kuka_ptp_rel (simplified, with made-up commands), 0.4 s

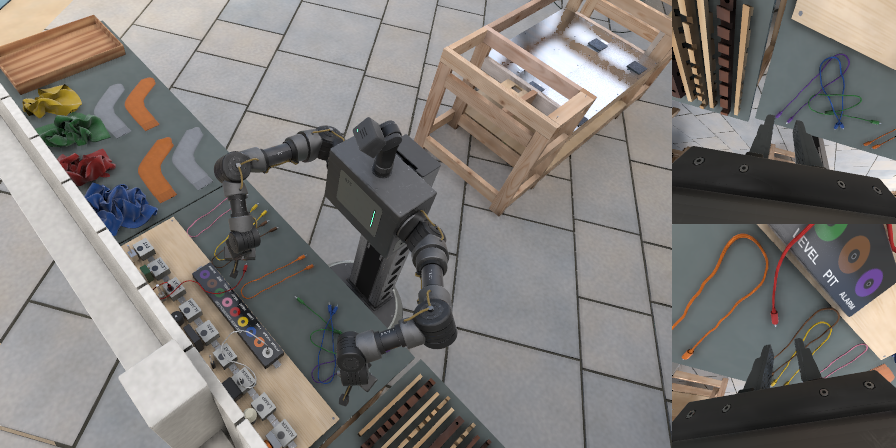R joints 103 9 -128 93 -73 18 -68, 501 -205 114, -16 -29 -94, 83 -56 3, 30. L joints 124 42 -139 91 -80 39 -45, 465 429 242, -33 -6 -94, 17 -99 0, 27. Torso joints 775. Base. Camera 923 640 1745, -41 -38 -83, -77 63 9

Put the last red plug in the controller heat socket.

R: PTP_REL {A1 -5.52, A2 -6.14, A3 -4.98, A4 -7.57, A5 0.02, A6 2.07, A7 -3.44}
L: PTP_REL {A1 -0.03, A2 0.22, A3 0.08, A4 0.33, A5 0.13, A6 -0.24, A7 0.25}
SET_torso({t1 1.5})
